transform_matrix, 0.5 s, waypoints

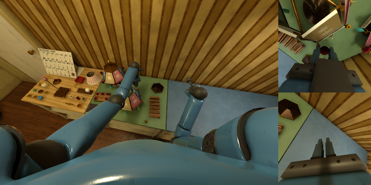R 489 -432 275, 60 -32 -74, 29 -77 57, 13. L 643 -3 179, 1 1 -100, 86 52 1, 31. Base. Camera 100 -5 884, 54 -3 -84, -6 -100 0
right matrix: 0.749 0.285 0.598 0.489 0.548 -0.774 -0.317 -0.432 0.372 0.565 -0.736 0.275; gripper: 0.013
left matrix: -0.516 0.857 0.010 0.643 0.857 0.516 0.006 -0.003 0.000 0.012 -1.000 0.179; gripper: 0.031
base: 0.000 0.000 0.000

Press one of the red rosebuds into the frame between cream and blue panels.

right matrix: 0.748 0.285 0.599 0.489 0.548 -0.774 -0.317 -0.431 0.373 0.566 -0.736 0.276
left matrix: -0.570 0.822 0.005 0.626 0.822 0.570 0.011 -0.033 0.006 0.010 -1.000 0.157; gripper: 0.023
